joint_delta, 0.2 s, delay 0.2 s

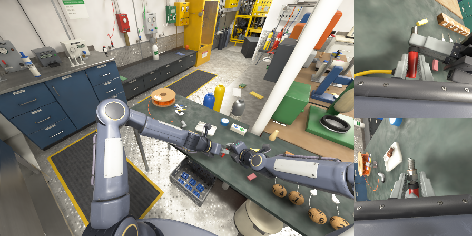R joints 14 27 17 124 1 -15 29, 525 -137 78, 71 33 -62, -33 -61 -72, 26. L joints 8 52 39 107 63 -4 98, 499 -107 75, 35 -75 -56, -53 -65 54, 20. Torso joints 531. Base. Camera 54 21 652, 72 19 -67, 25 -97 0

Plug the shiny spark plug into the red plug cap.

R509502504491494510501474 L502501503500499499500480 B500500500
